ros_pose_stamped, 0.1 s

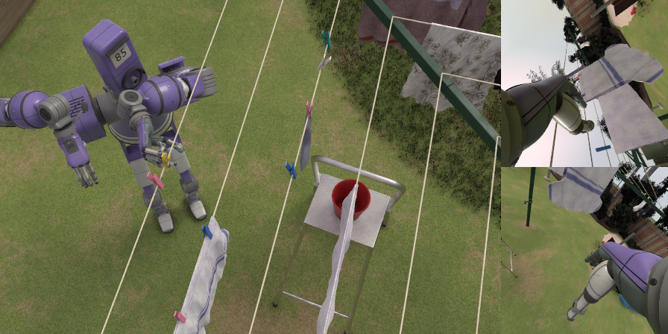R 362 -193 1478, 0 0 -100, 100 0 0, 96, tips 15 -12 123, 21 106 124, 4 106 125, -13 107 122. L 531 67 1647, 69 73 -1, -72 68 -12, 18, tips 15 -24 124, 15 -70 125, 6 -43 75, -10 -40 66. Camera 1288 44 3038, -42 13 -90, 38 92 -4
right_pose: {position: {x: 0.3619, y: -0.1928, z: 1.4778}, orientation: {x: 0.707, y: 0.707, z: 0.000, w: 0.000}}
right_gripper: {position: 0.0960}
right_thumb: {thumb_x: 0.0149, thumb_y: -0.0120, thumb_z: 0.1231}
right_index: {index_x: 0.0211, index_y: 0.1056, index_z: 0.1242}
right_middle: {middle_x: 0.0039, middle_y: 0.1063, middle_z: 0.1253}
right_ring: {ring_x: -0.0126, ring_y: 0.1067, ring_z: 0.1216}
left_pose: {position: {x: 0.5309, y: 0.0669, z: 1.6471}, orientation: {x: -0.320, y: 0.634, z: 0.240, w: 0.662}}
left_gripper: {position: 0.0178}
left_thumb: {thumb_x: 0.0151, thumb_y: -0.0237, thumb_z: 0.1244}
left_index: {index_x: 0.0154, index_y: -0.0701, index_z: 0.1250}
left_middle: {middle_x: 0.0062, middle_y: -0.0431, middle_z: 0.0746}
left_ring: {ring_x: -0.0100, ring_y: -0.0402, ring_z: 0.0661}

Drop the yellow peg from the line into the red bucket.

right_pose: {position: {x: 0.3618, y: -0.1926, z: 1.4779}, orientation: {x: 0.707, y: 0.707, z: 0.000, w: 0.000}}
left_pose: {position: {x: 0.5348, y: 0.0476, z: 1.6678}, orientation: {x: -0.285, y: 0.588, z: 0.266, w: 0.709}}
left_gripper: {position: 0.0183}
left_thumb: {thumb_x: 0.0153, thumb_y: -0.0238, thumb_z: 0.1244}
left_index: {index_x: 0.0151, index_y: -0.0697, index_z: 0.1251}
left_middle: {middle_x: 0.0061, middle_y: -0.0431, middle_z: 0.0747}
left_ring: {ring_x: -0.0099, ring_y: -0.0399, ring_z: 0.0664}
